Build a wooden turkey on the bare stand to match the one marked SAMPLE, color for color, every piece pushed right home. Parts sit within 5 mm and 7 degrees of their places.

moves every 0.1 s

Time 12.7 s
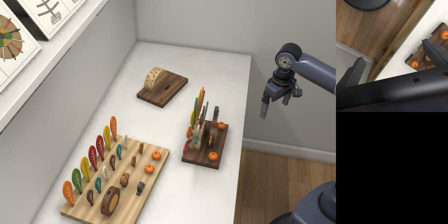C543 R596718483500600500419500442110e667672438

R501500500
R501498500
R501495500e500496500
R500492500e500491500
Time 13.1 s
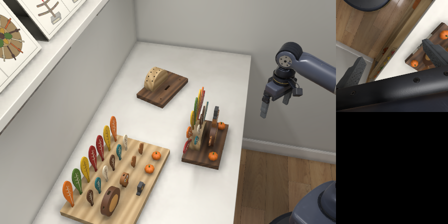C543 R597717483500600500419500442110e667672438

R500488501e500486500
R501484501e500483500
R501479500e500480500
R501476500e500479500
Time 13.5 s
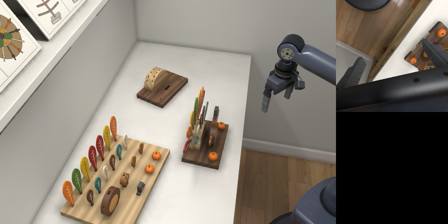C543 R597710483500600500419500442110e667664438

R500473500e499479501
R500474500e499479501
R501478500e500479500
R501480500e500479500
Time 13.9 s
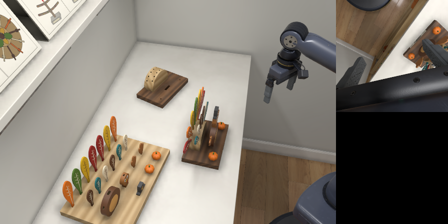C543 R596698483500600500419500442110e667655439

R501479501e500479500
R501479501e500479500
R501478500e500479500
R501479500e500479500
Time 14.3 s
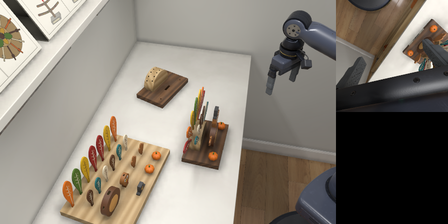C543 R596689483500600500419500442110e667646439

R500480500e500479500
R500480500e500479500
R501479500e500479500
R501479500e500480500
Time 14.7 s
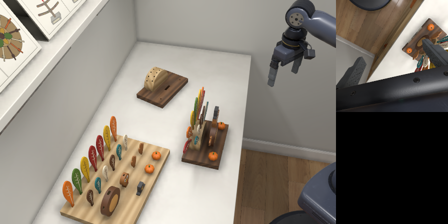C543 R596680483500600500419500442110e667637439

R501479500e500480500
R501480500e500480500
R501481501e500480500
R501480501e500480500
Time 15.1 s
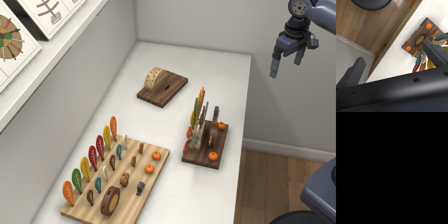C543 R596672483500600500419500442110e667629439

R501479500e500479500
R501479500e500479500
R500479500e500479500
R500478500e500479500
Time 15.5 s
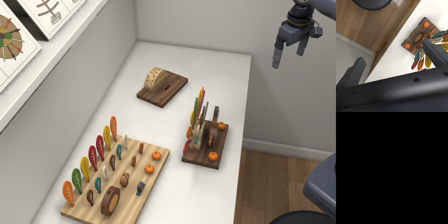C543 R596662483500600500419500442110e667619439

R501479500e500479500
R501479501e500479500
R501480501e500479500
R501479500e500479500
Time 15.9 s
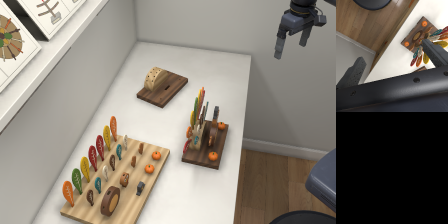C543 R596653483500600500419500442110e667610439

R501479500e500479500
R501480500e500479500
R501482500e501479500
R501486500e501480499
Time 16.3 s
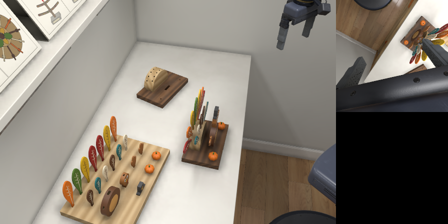C543 R596646483500600500419500442110e667601438

R501490501e500486500
R501493501e500493500
hold
hold
hold
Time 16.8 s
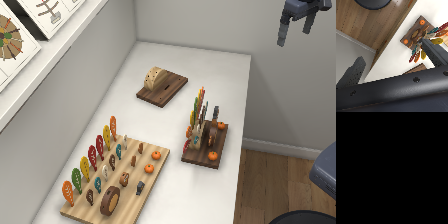C543 R596643483500600500419500442110e667597438

hold
B501499502
B505497509
B511493521
B518489533
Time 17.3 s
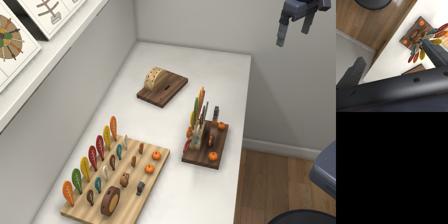C543 R595643483500600500420500439110e666597441

B524486544
B530483555
B535481563
B539479570
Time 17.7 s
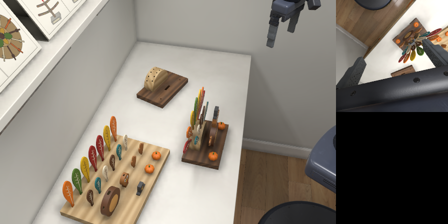C543 R585643483500600500431500428110e662597453

B541478573
B542477576
B542477577
B542477576
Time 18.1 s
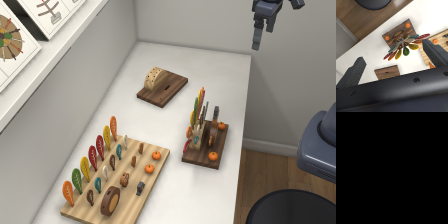C543 R572643482500600500447500415110e653597469

R500500500 B539479571
B536480566
B531482558
B526485548
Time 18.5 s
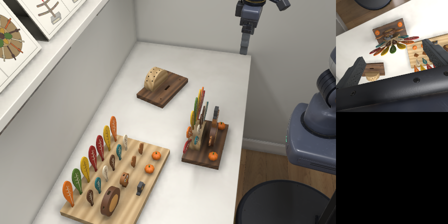C543 R559643477500600500465500406110e642597481

B521488538
B514492526
B507496513
hold
